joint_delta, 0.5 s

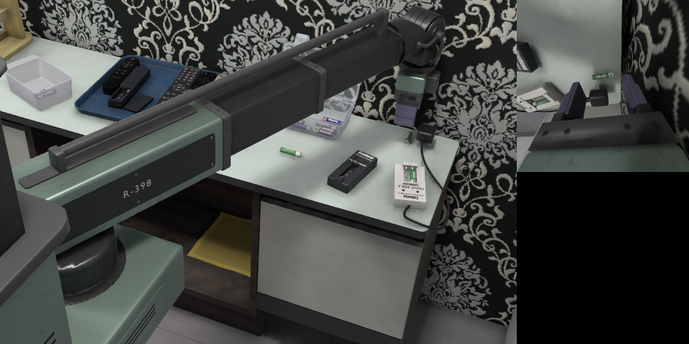R joints 24 187 185 0 -90 -118, 756 -313 65, 0 0 -100, 100 7 0, 60. Torso joints 278. Camera -529 -518 869, 73 30 -61, 40 -92 3

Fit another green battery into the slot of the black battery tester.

T455
